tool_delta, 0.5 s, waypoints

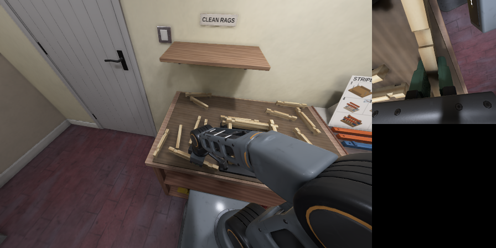R 58 537 258, 0 100 1, -41 0 -91, 16. Base. Camera 1398, 0 74 67, 100 0 0

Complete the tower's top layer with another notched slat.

R515484427500500542484
